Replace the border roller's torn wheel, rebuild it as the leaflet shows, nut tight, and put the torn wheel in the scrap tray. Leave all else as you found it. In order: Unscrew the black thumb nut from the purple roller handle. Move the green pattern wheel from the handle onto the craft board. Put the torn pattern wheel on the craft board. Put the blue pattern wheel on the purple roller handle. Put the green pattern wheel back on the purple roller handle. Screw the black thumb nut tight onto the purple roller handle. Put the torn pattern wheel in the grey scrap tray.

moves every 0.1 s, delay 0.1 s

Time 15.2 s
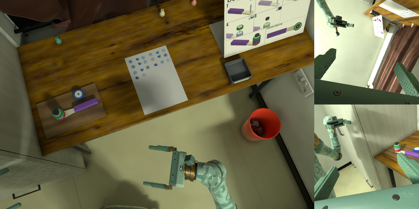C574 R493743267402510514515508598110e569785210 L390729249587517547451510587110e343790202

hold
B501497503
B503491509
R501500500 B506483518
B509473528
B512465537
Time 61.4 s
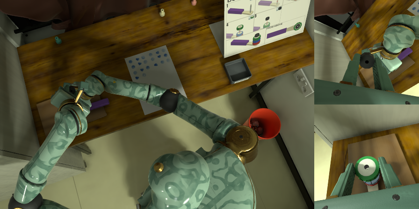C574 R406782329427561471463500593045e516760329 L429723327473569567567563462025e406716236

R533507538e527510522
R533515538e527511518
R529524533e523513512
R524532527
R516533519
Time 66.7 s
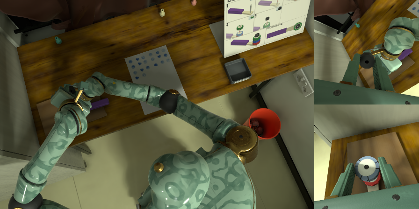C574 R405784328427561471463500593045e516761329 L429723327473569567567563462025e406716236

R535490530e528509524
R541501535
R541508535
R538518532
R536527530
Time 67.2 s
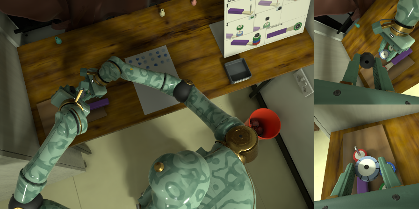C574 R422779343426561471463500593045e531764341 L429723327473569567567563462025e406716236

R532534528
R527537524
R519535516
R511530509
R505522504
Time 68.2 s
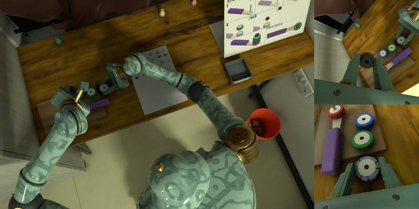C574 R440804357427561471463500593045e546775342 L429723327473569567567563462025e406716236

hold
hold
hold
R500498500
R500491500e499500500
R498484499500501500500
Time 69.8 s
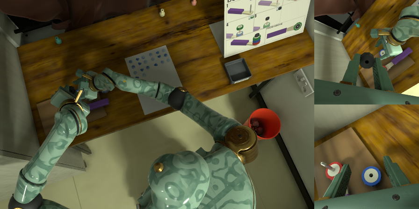C574 R411789350421562501501500600062e524768333 L429723327473569567567563462025e406716236

hold
hold
R502507500
R503516501
R503523501500501500500
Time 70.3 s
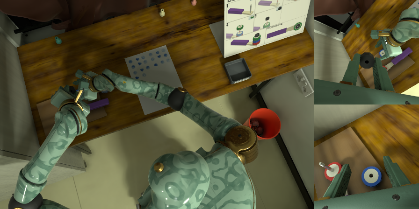C574 R411792350421562501501500600062e524768332 L429723327473569567567563462025e406716236

R502525500
R501520499
R501512500
R501505500
hold
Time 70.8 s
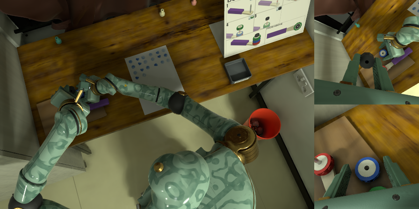C574 R411801350421562501502500600062e525773330 L429723327473569567567563462025e406716236

hold
R500499500500500500472
hold
hold
hold
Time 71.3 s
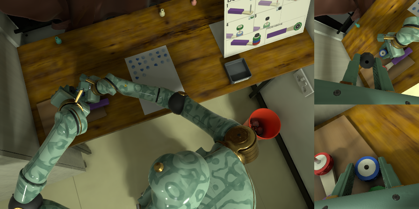C574 R411802350421562501502500600045e525773330 L429723327473569567567563462025e406716236

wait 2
R501492499
R501484497500498500500
R503479489500493500500
R504476479500488500500
R505476474500484500500
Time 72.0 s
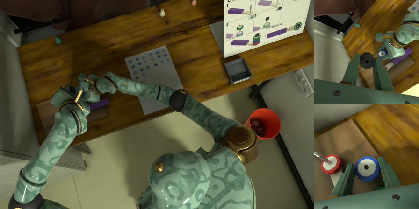C574 R412795347421562496495500600045e525771332 L429723327473569567567563462025e406716236

R506478473500483500500
R506480473500484500500
R505482475499485500500
R504486482499488500500
R503491488500492500500
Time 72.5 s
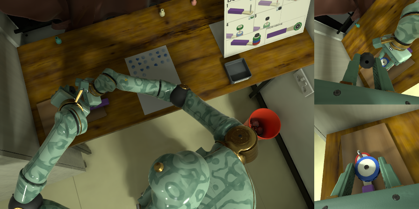C574 R414785333425562475468500595045e526766335 L429723327473569567567563462025e406716236

R502495494
hold
hold
hold
R493500497
R485500494
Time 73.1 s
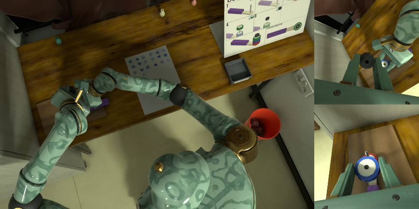C574 R415783331427562471463500593045e525765336 L429723327473569567567563462025e406716236

R480500491
R479501492
R483503494
R490506495
R496506497
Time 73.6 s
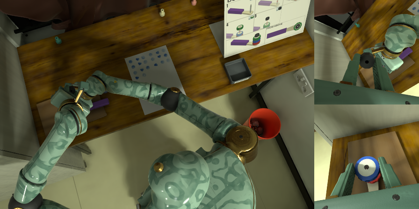C574 R405785328427562471463500593045e516760329 L429723327473569567567563462025e406716236

R499507499
R500504500
hold
hold
R501500500
R501502499
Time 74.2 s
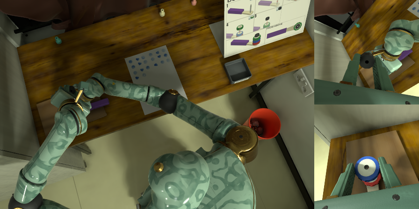C574 R404787327427562471463500593045e515761328 L429723327473569567567563462025e406716236

R501503499
R500504499
R500505500
R500505499
R501504499
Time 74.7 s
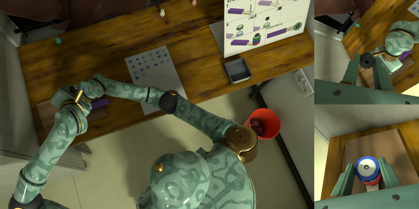C574 R404789327427562471463500593045e515762327 L429723327473569567567563462025e406716236

R501504500
R500504500
R500504500
R501505500
R501505500
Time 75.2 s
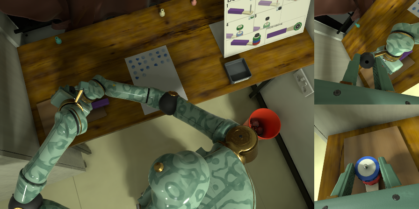C574 R404792327427562471463500593045e515763327 L429723327473569567567563462025e406716236

R500505500
R500504499
R501504499
R501505500
hold
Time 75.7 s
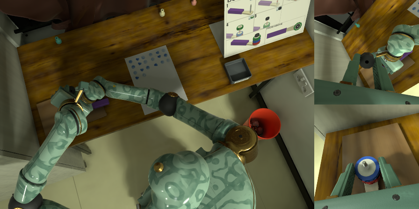C574 R404795327427562471463500593045e515764326 L429723327473569567567563462025e406716236

R500501499
hold
hold
hold
R500499500500500500517
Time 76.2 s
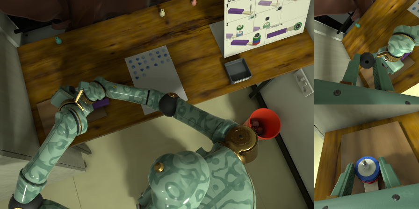C574 R404796327427562471463500593045e515764326 L429723327473569567567563462025e406716236

hold
hold
hold
R501495500
R501487500
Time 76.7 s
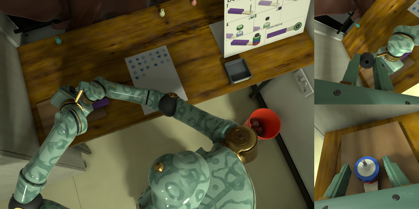C574 R404796327427562471463500593062e515764326 L429723327473569567567563462025e406716236

R505477505e505496507
R513470514
R523474526
R530488535
R533501538
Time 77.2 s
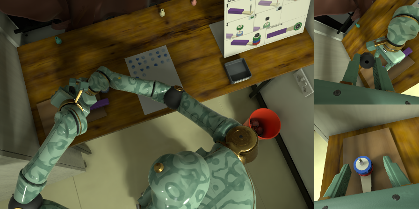C574 R411784335427562472464500593062e520762332 L429723327473569567567563462025e406716236

R532511537
R526513530
R518511521
R510507511
R504503504
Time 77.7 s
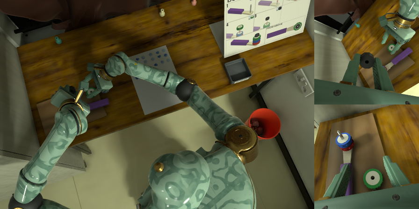C574 R425789351427562471463500593062e532765341 L429723327473569567567563462025e406716236

R501500501
hold
hold
R501507499
R501515499
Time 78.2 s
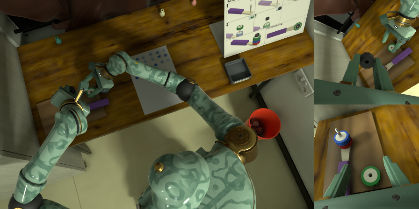C574 R425790352427562471463500593062e533765341 L429723327473569567567563462025e406716236

R501522500
R501524500
R501519500
R500512500
R500505499
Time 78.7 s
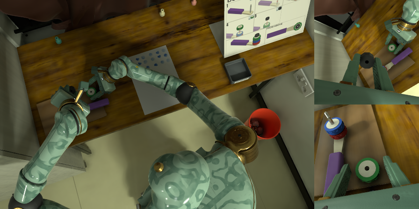C574 R426801352427562471463500593062e532769339 L429723327473569567567563462025e406716236

hold
hold
R501500500500500500472
hold
R500499500
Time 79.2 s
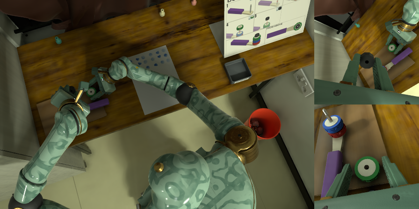C574 R426802352427562471463500593045e532769338 L429723327473569567567563462025e406716236

hold
hold
hold
R500491498
R498481494e500499501
R491474481
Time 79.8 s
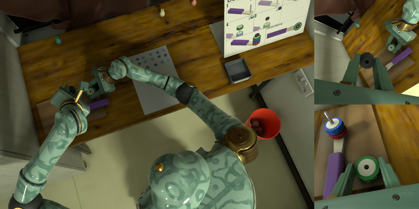C574 R425799351427562471463500593045e532769339 L429723327473569567567563462025e406716236

R484472468
R481471462
R483474463
R487479471
R491487481
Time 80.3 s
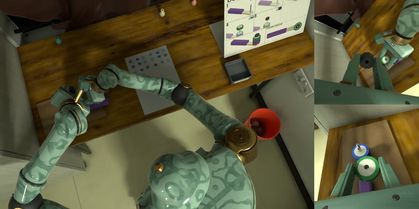C574 R417785335427562471463500593045e527766337 L429723327473569567567563462025e406716236

R496493491
hold
hold
hold
R493500497
R486500494
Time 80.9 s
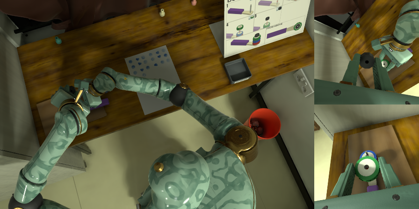C574 R415783331427562471463500593045e525765336 L429723327473569567567563462025e406716236

R480500491
R479501491
R484503494
R490506496
R496507498
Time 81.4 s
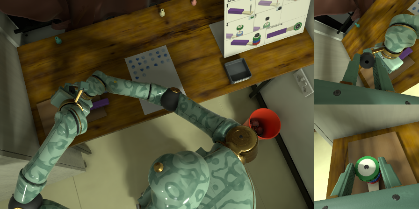C574 R405784328427562471463500593045e516761329 L429723327473569567567563462025e406716236

R499507499
R500504500
hold
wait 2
R501500499
R501502499
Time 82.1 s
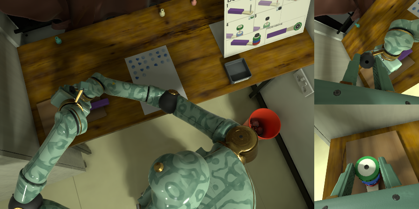C574 R404787327427562471463500593045e515761328 L429723327473569567567563462025e406716236

R501503499
R501504499
R501504499
R501505500
R500505500
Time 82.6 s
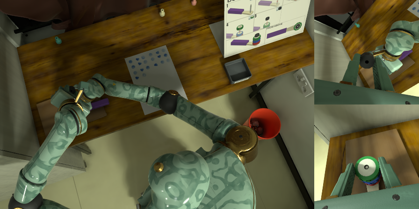C574 R404789327427562471463500593045e515762327 L429723327473569567567563462025e406716236

R500504499
R500503500
R501503500
R501502500
hold
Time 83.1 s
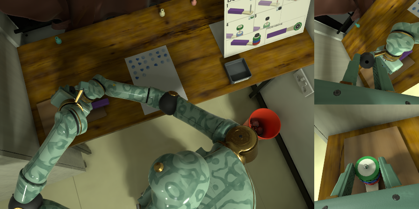C574 R404792327427562471463500593045e515763327 L429723327473569567567563462025e406716236

hold
hold
R500499499500500501517
hold
hold
hold
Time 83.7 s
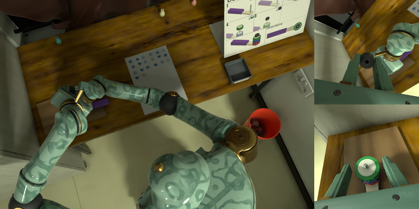C574 R404792327426561471463500593062e515763327 L429723327473569567567563462025e406716236

R501495500 L500502500
R501486500 L498506500499498498500
R505479501500500499500 L495512500497494496500
R513476503e509498512 L491518501494490494500
R526483508500500499500 L489523501493488492500
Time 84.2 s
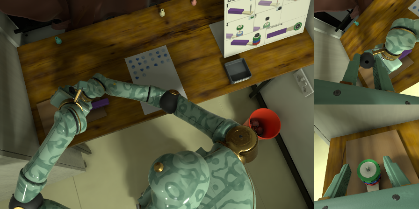C574 R405787327427562471463500593062e516762329 L428726327473571564571560463025e406717237

R541494514500500499500 L489526502493488491500
R548510516501499498460 L489527501492487491500
R548523515501499498460 L489527501492487491500
R539531511500499498460 L488526501492487491500
R525532506500499498479 L488526501492487491500
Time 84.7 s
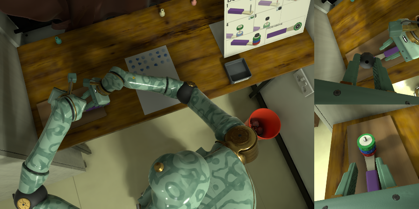C574 R425787334428564472464499593021e535770340 L421740328473584547587542474025e408721241

R513527503 L489526501492487491500
R505519501 L489526500493487491500
R502510500 L489526501493487492500
R501507499 L488527501492487492500
L489527502492487491500
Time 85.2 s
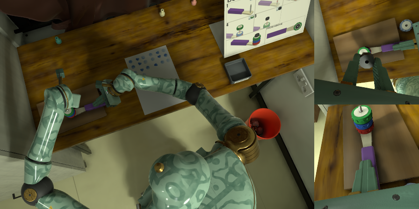C574 R433798336429564472463499593000e542775340 L415755329479594527597524493025e410725247

L489527502492487491500
L489525502493487491500
L489525502493487491500
L490527502493487492500
L491528502493488493500
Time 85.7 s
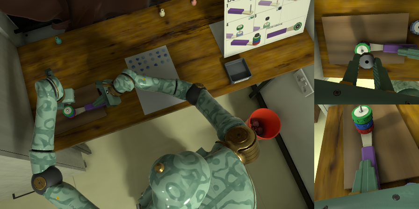C574 R433798336428564472463499593000e542776340 L409769330492599509599507515025e415730255

L493526501495492495500
L496521501498496497500
L498513500499498499500
L499505500
hold
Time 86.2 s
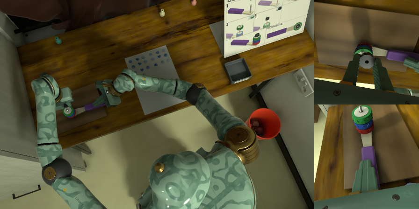C574 R433798336428564472463500593000e542776340 L406781331500600500596500527025e420735260

hold
hold
L500502496
L501504491
L501506490500501499500
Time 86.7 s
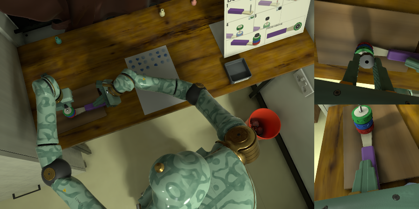C574 R433798336428564472463500593000e542776340 L406782330500600500596500528025e420735260

L500507492
L500506496
L500505499
hold
L500501500
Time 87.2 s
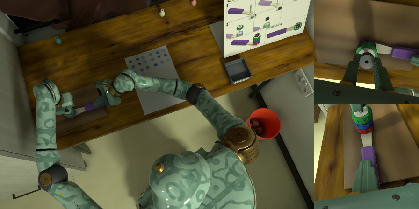C574 R433798336428564472463500593000e542776340 L406786327501600500596499527025e416738256

hold
hold
L500503500
L500505500500503500500
L499503500500522500500
L499501501501543500500
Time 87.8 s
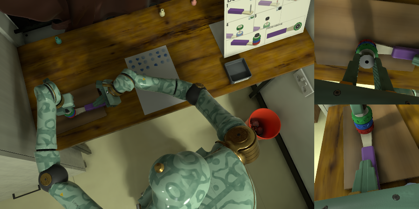C574 R433798336428564472463500593000e542776340 L406787327500600500598500521025e416739256

L499500501500551499500
L499500501500553499500
L499500502500553499500
L499500502500554499500
L499500502500553499500
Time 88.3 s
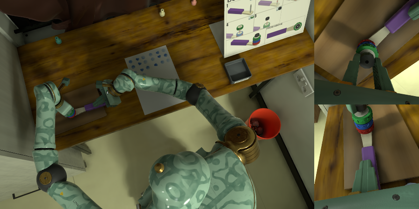C574 R433798336428564472463499593000e542776340 L405787327500600500573500431025e416735256

L500501502501554499500
L500501502501554499500
L500500502500553499500
L500500502500553499500
L501501502500553499500e502500502
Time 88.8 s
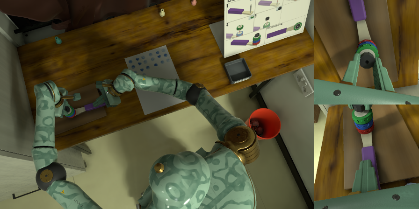C574 R433798336428564472463499593000e542776340 L405787327500600499490499400025e417732257

Re499504496 L501501502501553499500
L501501502501554499500
L501501502500554500500
L501501502500554500500
L501501502500554499500
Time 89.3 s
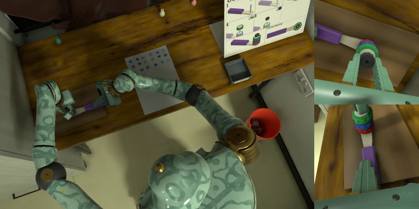C574 R433798336428564472463499593000e542776339 L405787328499600500407499464025e417731257

L502501502500553499500
L502501501500553500500
L502501501500554499500
L502501501500554499500
L502501500500553500500
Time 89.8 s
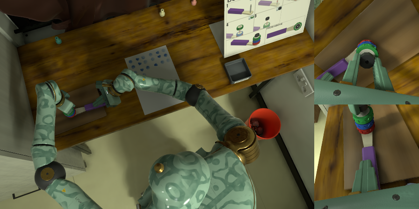C574 R432798336428564472463499593000e542776339 L406787328500600500420500561025e418728257

L501501500500553499500
L501501500500553499500
L501501500500553500500
L501501500500553499500
L501501501500554499500
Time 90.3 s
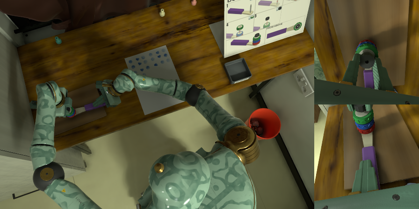C574 R432798336428564472463499593000e542776339 L406787328500600500508500600025e417726257

L501501501500550499500
L501501501500531499500
L501501501500511500500
hold
hold
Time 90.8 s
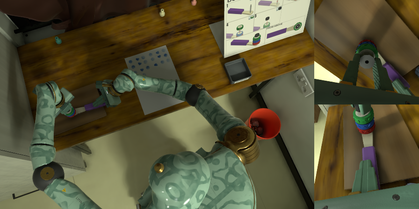C574 R432798336428564472463499593000e542776339 L406787327500600500562500578025e418725257

L500500501
hold
hold
hold
L500500500
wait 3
L500500500500500500513
hold
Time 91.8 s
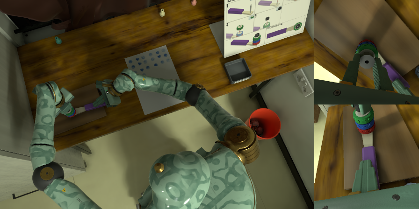C574 R433798336428564472463499593000e542776339 L406787327500600500562500579025e417725257

hold
hold
L500500501500495500500
L500501501500475500500
L501501500500454500500
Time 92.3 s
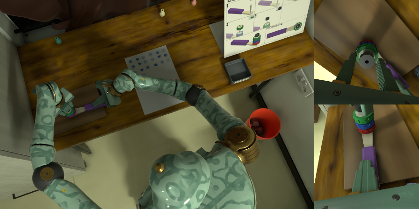C574 R433798336428564472463499593000e542776339 L406787328500600500560500580038e417725257

L501501500500446500500
L500500500500445500500
L499500500500444500500
L499500499500445500500
L499500499500445500500
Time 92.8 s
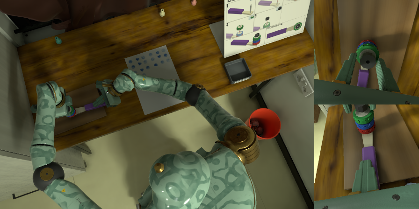C574 R433798336428564472463499593000e542776339 L406787328500600500468500595038e417726257

L500500500500445500500
L500500500500445500500
L500500500499445501500
L500500500499444501500
L500500500500445500500
